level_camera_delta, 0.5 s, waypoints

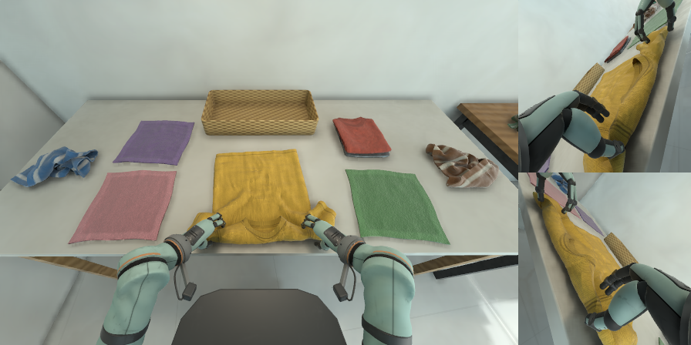R 145 520 173, -15 96 25, -50 -29 82, 43, tips 12 12 104, 18 67 106, 3 67 106. L -120 516 175, 15 95 26, -50 30 -81, 43, tips 12 -12 105, 18 -67 105, 3 -67 105. Base. Head 0 45. Camera 558, 0 80 60, 100 0 0

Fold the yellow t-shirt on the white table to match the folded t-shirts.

R500501504500500500501t500500500i500500500m500500500 L500500503500500500501t500500500i500500500m500500500 B499500500 E500500
